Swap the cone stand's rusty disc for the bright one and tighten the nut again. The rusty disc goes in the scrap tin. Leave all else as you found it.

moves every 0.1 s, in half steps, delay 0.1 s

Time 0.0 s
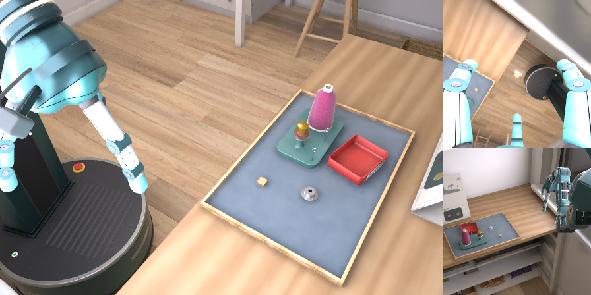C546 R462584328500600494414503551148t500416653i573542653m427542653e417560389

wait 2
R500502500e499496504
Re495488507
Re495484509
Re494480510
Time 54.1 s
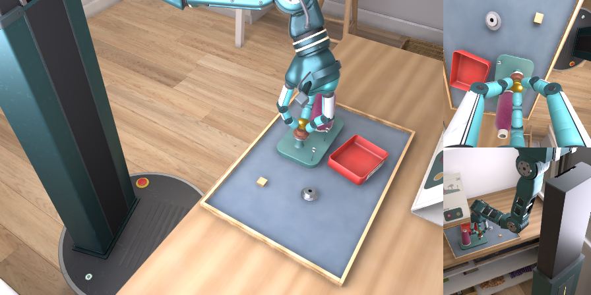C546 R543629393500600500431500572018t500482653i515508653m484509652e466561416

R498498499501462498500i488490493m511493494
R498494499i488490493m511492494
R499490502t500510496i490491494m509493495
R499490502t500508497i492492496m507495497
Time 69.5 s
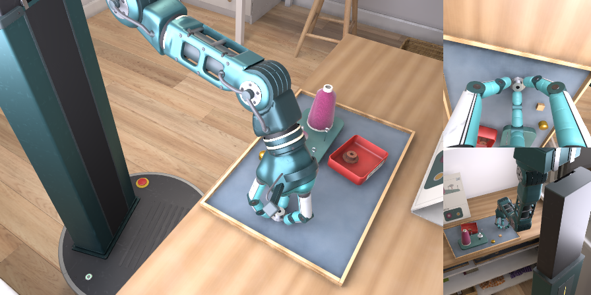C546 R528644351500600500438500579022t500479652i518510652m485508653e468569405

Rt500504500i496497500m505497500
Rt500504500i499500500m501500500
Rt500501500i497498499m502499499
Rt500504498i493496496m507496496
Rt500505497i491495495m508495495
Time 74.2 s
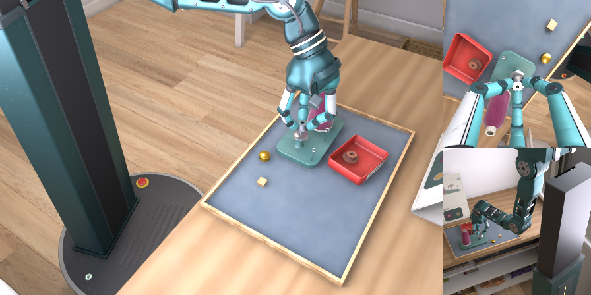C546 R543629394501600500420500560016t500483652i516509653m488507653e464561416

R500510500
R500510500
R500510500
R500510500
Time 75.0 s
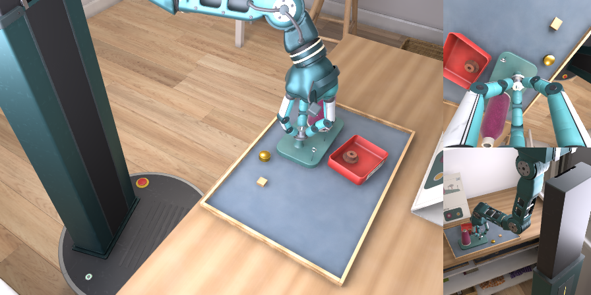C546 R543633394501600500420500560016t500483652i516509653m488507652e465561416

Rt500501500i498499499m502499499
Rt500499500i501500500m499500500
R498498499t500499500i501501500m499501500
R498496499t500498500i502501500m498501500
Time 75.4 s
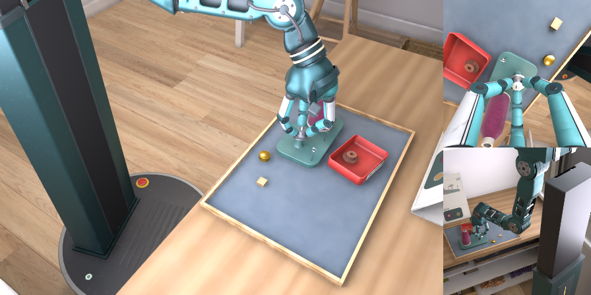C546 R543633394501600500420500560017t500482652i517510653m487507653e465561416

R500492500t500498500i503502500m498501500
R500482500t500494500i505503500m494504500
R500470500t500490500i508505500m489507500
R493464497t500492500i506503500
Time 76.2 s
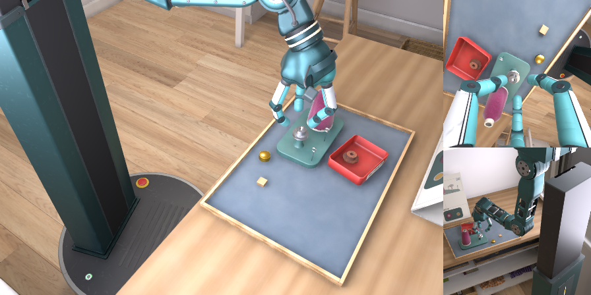C546 R538625392501600500420500560041t500471652i525515653m475514653e460562417

R437546474
R452556481
R472556489
R489546496
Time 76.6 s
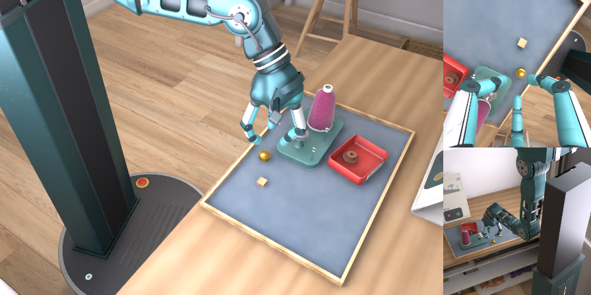C546 R526634387501600501420500560042t500471652i526515653m475515653e450562419

R496532499
R501516498
hold
R500500500
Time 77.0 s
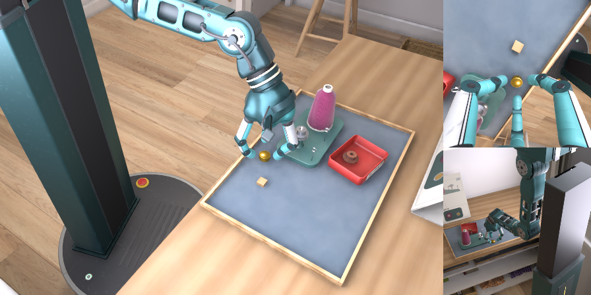C546 R524641386500600501420500560042t500471652i526515653m475515653e451562419

hold
hold
R500504500t500504501i495497500m505497500
R500508500
R501512498t500505500i495497500m505497500
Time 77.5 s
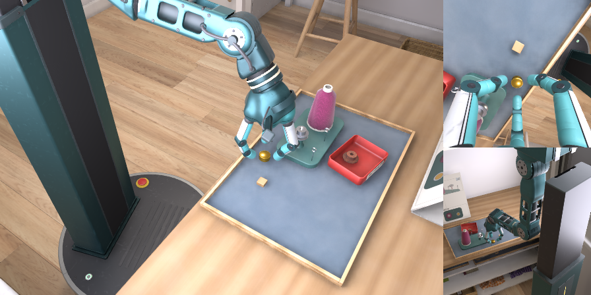C546 R524641386501600500420500560040t500472652i525514653m476514653e451562419

R501514498t500506500i495497500m505497500
R500512500t500506500i495497500m505497500
R500510500t500506500i494497500m505497500
R500506500t500506500i494497500m505497500
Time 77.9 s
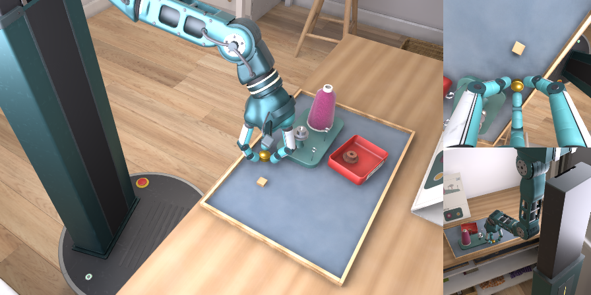C546 R524644386500600500420500560025t500479653i518510653m482510653e452562418

Rt500501499i497498499m501500499
Rt500504498i494497497m506496497
Rt500508496i490494494m511494494
hold
hold
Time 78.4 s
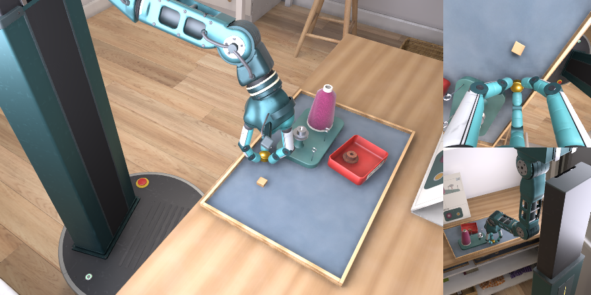C546 R524645386501600500420500560019t500482653i515509653m484509653e453562418

hold
R500496500
R500482500
R504464501500496500500
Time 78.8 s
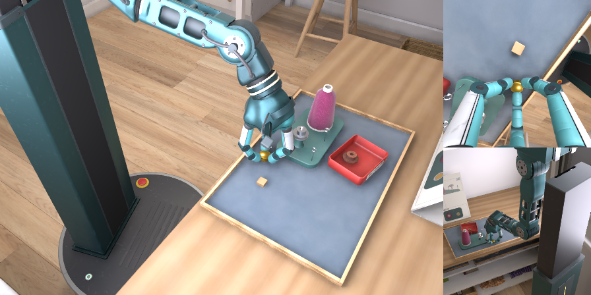C546 R524644386500600500420500560019t500482653i515508653m484509653e452562418

R515442506500492500500
R530428512499490502500
R550426519499488502500
R566436523500486500500t500509496i490494495m511493494
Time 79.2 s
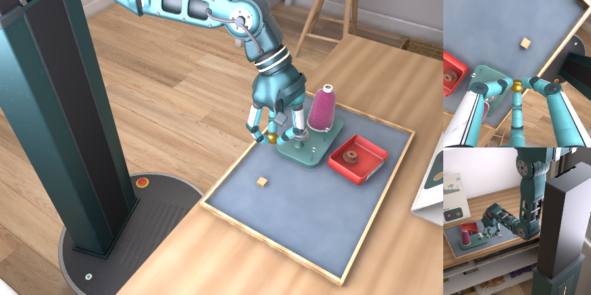C546 R529631388500600500416500555019t500482653i515508653m484509653e452562419

R566460523500488500500t500508496i491495495m510494495
R555484519502492501500i492495496
R532508512502494501500t500507497m509494496
R513522505m509494496
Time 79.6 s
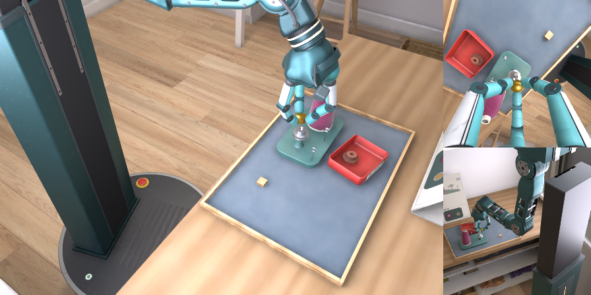C546 R542624392500600500412500548019t500482652i515509653m484509652e461562416

R502518501
R500506500
hold
hold
hold
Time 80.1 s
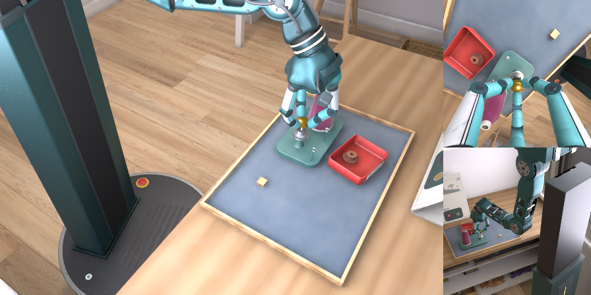C546 R542627393500600500412500547019t500482652i515509653m484509653e463562416

R500502500m510493495
R500506500
R500508500
R502508501
R500508500
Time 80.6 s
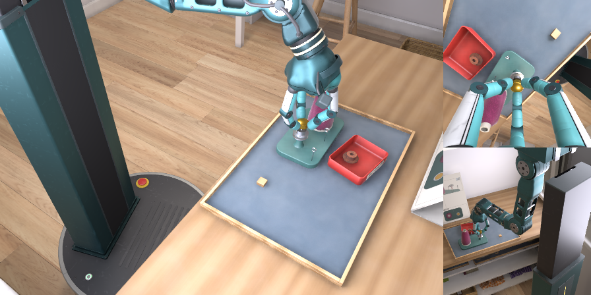C546 R542628393500600500412500547019t500482652i515509653m484509653e463562416

R500508500m509493495
R500504500500508500500
R500504500500520500500t500508497i491495496m510493495
R500504500500540500500t500509496i489495494m511492494
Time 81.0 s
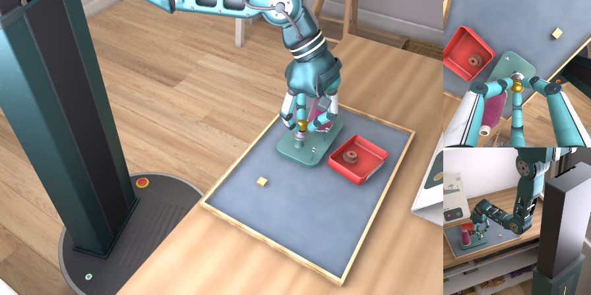C546 R543629393500600500413500549019t500482652i515509653m484509652e464561416

R499504502500560500500t500510496i488494494m512492494
R499504502499582502500m513491493
R499504502499600502500i488494494m512491493
R500504500500606500500m512491493
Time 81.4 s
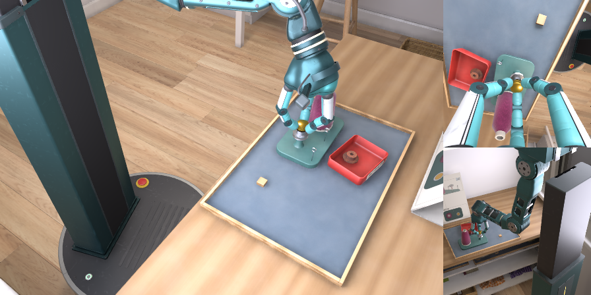C546 R543629393500600500441500581018t500482652i515508652m484509652e468561416

R500502500500608500500m512491493
R500502500499608502500m512491494
R500504500499608502500t500510495m512491493
R500502500501608503500m512491493
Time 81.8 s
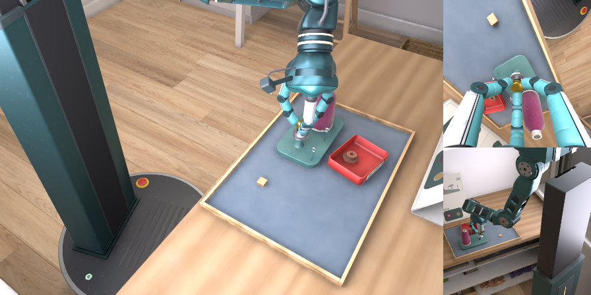C546 R543629393501600500517500598018t500482652i515508652m484509652e481557416

R501502498501608503500m512491493
R501502498501608503500m512491494
R501502498501608503500m512491494
R501502498501608503500m512491494
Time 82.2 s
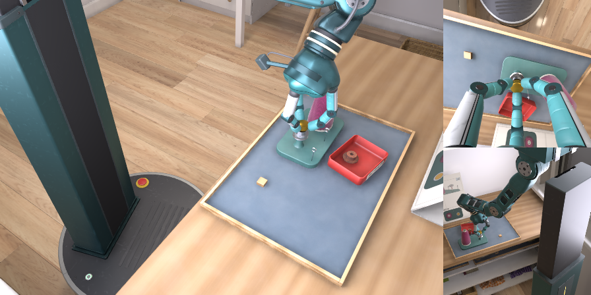C546 R543630393501600500583499556018t500482652i515508652m485509652e495550412

R499502497500608500500m512491494
R499502497500608500500m512491494
R499502497502608501500m512491494
R499502497502610501500m512491493
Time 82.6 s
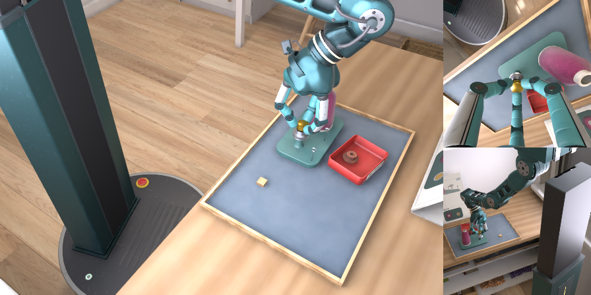C546 R543630393501600499598499479018t500482652i515508652m485509652e501545405

R499502497502608501500m512491493
R499502497502608501500m512491493
R498502499503608499500m512491494
R498502499501608498500m511491494
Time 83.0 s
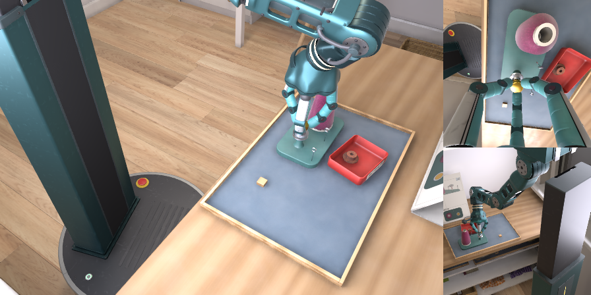C546 R543630393499600499552500415018t500482652i515508652m485509652e495548401

R498502499500608500500m512491493
R498502499500608500500m512490493
R498502499501608498500m512490493
R496502499501608498500m512490493
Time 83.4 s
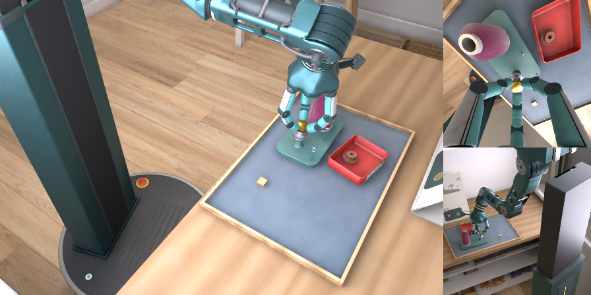C546 R543629393499600500475499403018t500482652i515508652m485509652e481556404

R497502501501608498500m512490493
R497502501500608500500m511490493
R497502501498606499500m511490493
R497502501499590497500m511490493
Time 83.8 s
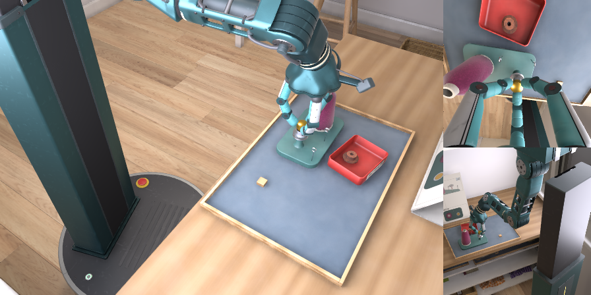C546 R543629393499600501413499451018t500482652i515508652m485509652e469560411

R497502501499568497500m511490493
R500502500499540497500m511490493
Rm511490493
R500500500500502500500m511490493
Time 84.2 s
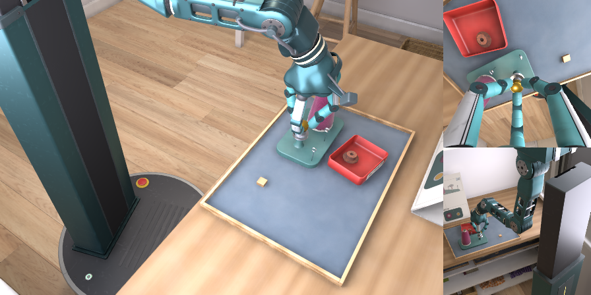C546 R543630393501600500400501501018t500482652i515508652m485509652e463561415

Rt500509497i491495496m510491495
Rt500507497i493496497m508492496
Rt500508497m508492496
Rm509492495
Rt500504498i496498498m504496497
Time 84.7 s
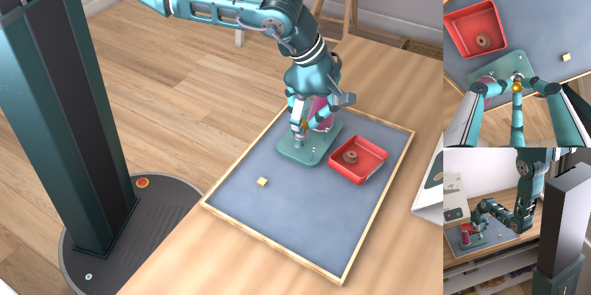C546 R543629393501600500400501502019t500482652i515509653m484509652e463561415

R500502500500498500500t500500499i499500500m501500500
R500502500500492500500t500499500i501500500m499500500
R500502500500486500500t500499500i501501500m499501500
R499502502500470500500t500498500i502501500m498501500
R499502502500450500500t500497500i502501500m498501500
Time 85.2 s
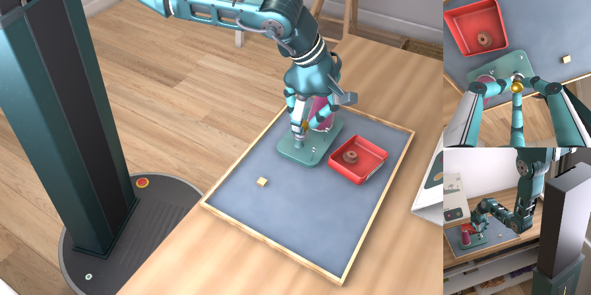C546 R543630393501600500400501496022t500480652i516509653m483510653e463561414

R500500500499430502500t500494500i505503500m496503500
R501500498499410502500t500496500
R501500496500398500500
R503500499503394499500
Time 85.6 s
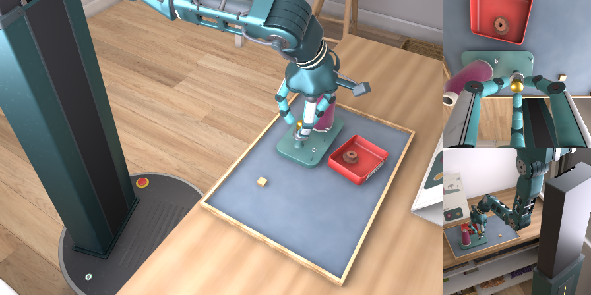C546 R542630393500600499415499448032t500475653i520512653m479512652e468560411

R503500499502394501500
R501500498500394500500
R500500500499392502500
R500500500499394502500
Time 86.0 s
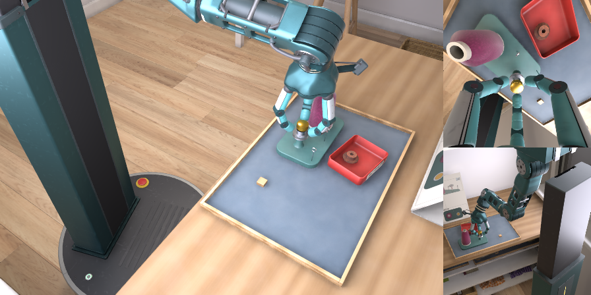C546 R543630393501600500478500402034t500475652i522513653m478513653e481556404

R502500501501394503500
R502500501501394503500
R502498501500394500500
R500500500500394500500
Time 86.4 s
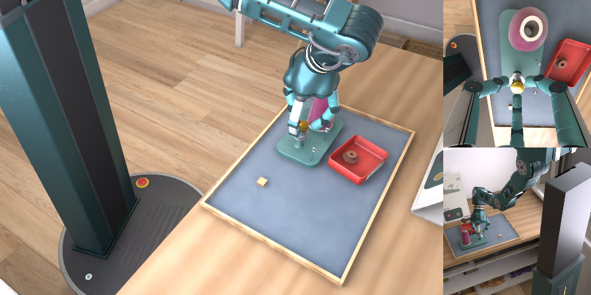C546 R543630393500600500556500417034t500475652i522513653m478513653e496548401

R500500500499394502500
R500500500497394501500
R501500503498394499500
R499502502500394500500
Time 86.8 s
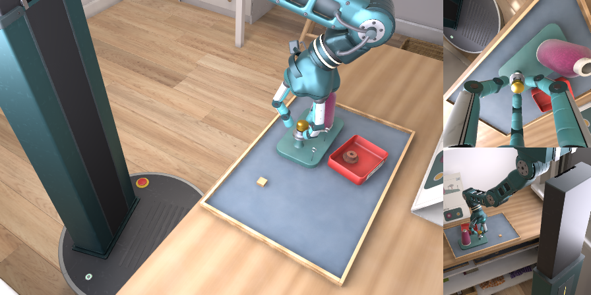C546 R543630393500600500598500482034t500475652i522513653m478513653e503544405

R500500500500394500500
R499500502498394499500
R499502502498394499500
R499502502500394500500
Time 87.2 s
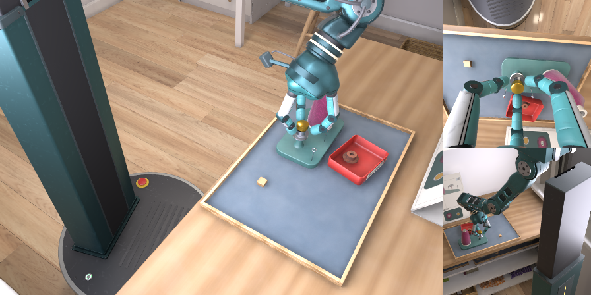C546 R543630393500600500581500559034t500475652i522513653m478513653e496550412

R500500500500394500500
R498500499498394499500
R497502501499394497500
R497502501501394498500
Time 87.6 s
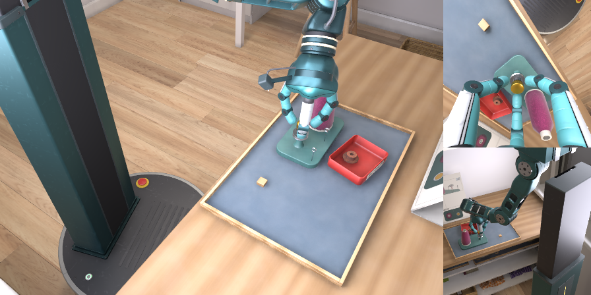C546 R543630393499600500514500599034t500475652i522513653m478513653e482557416

R498502499501394498500
R500502500501394498500
R500502500501404498500
R500500500501422498500
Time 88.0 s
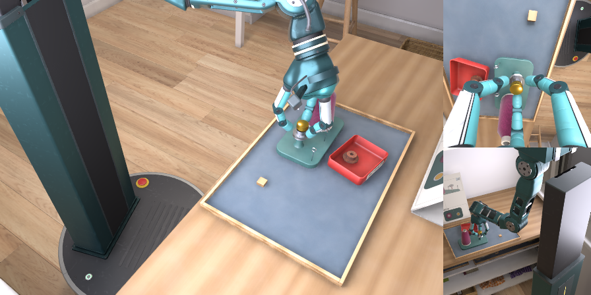C546 R542631393499600500438500578034t500475652i522513653m478513653e468561416

R503500499501448498500
R501500498501476498500
R500500500
hold
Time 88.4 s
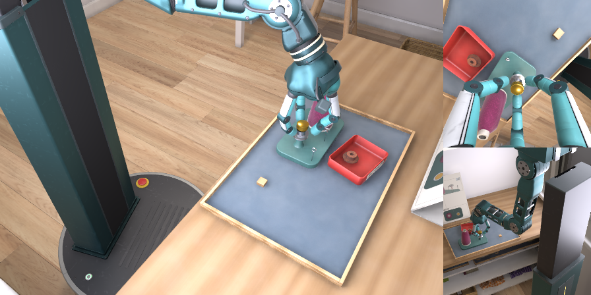C546 R543631393500600500412500547034t500475652i522513653m478513653e464561416

hold
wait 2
R497500501
hold
hold
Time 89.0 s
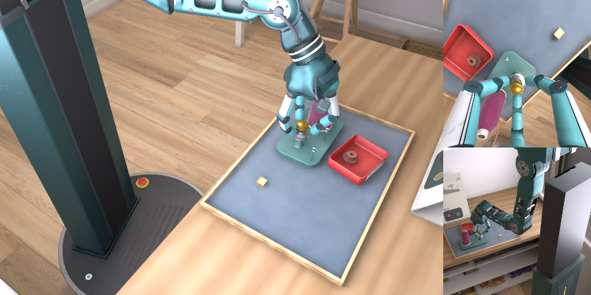C546 R542631393501600500412500547034t500475652i522513653m478513653e463562416

hold
Rt500505500i495497500m504497500
R500500500500502500500
Rt500505500i495497500m504497500
R500500500500504500500t500505500i494497499m505497500
R500500500500514500500t500505500i495497500
